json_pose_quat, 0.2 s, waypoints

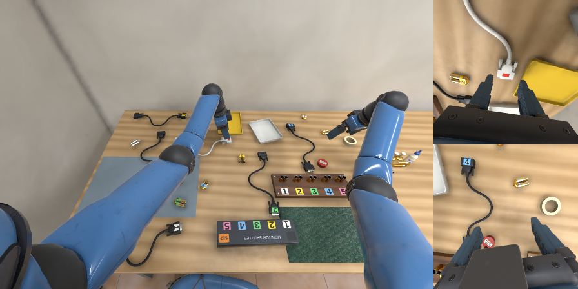R 730 -427 124, 32 13 -94, 39 -92 0, 94. L 727 58 64, 6 -27 -96, 98 22 0, 47. Base. Camera 107 11 688, 65 10 -75, 15 -99 0
{"right": {"position": [0.730, -0.427, 0.124], "rotation": [0.034, -0.965, -0.195, -0.172], "gripper": 0.094}, "left": {"position": [0.727, 0.058, 0.064], "rotation": [0.110, 0.618, 0.774, -0.088], "gripper": 0.047}, "base": [0.000, 0.000, 0.000]}

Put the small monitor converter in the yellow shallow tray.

{"left": {"position": [0.728, 0.053, 0.038], "rotation": [0.110, 0.618, 0.774, -0.087]}}
